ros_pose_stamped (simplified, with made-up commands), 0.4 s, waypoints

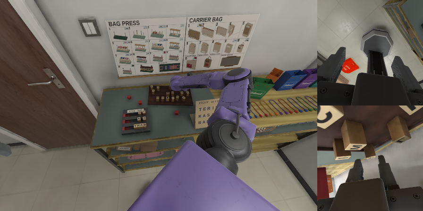R 430 -701 65, 7 -76 -64, 100 1 9, 33. L 427 176 406, 0 0 -100, 0 -100 0, 94. Head -46 51. Camera 103 -55 686, 44 -45 -78, -72 -69 0
right_pose: {position: {x: 0.4303, y: -0.7011, z: 0.0651}, orientation: {x: 0.649, y: 0.632, z: -0.268, w: 0.328}}
right_gripper: {position: 0.0328}
left_pose: {position: {x: 0.4272, y: 0.1759, z: 0.4061}, orientation: {x: 1.000, y: 0.000, z: 0.000, w: 0.000}}
left_gripper: {position: 0.0940}
head: {pan: -0.807, tilt: 0.890}

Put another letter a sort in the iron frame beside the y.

right_pose: {position: {x: 0.4326, y: -0.7197, z: 0.0487}, orientation: {x: 0.648, y: 0.632, z: -0.268, w: 0.328}}
left_pose: {position: {x: 0.4271, y: 0.1763, z: 0.4060}, orientation: {x: 1.000, y: 0.001, z: 0.000, w: 0.000}}
